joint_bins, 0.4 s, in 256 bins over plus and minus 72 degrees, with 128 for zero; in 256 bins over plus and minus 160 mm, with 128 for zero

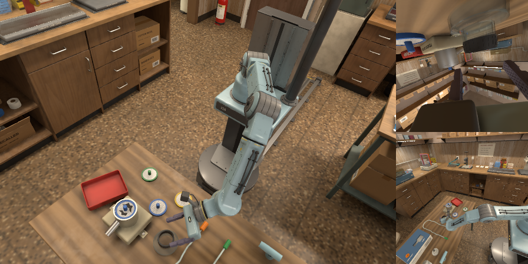R joints -32 74 -16 66 -96 55 -59, 785 143 887, 71 -59 -37, 64 77 1, 69. Torso joints 580. Base. Camera 1064 380 1706, -58 -37 -72, -61 79 9

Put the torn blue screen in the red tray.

144 125 152 99 172 161 74 218 128 128 128 128
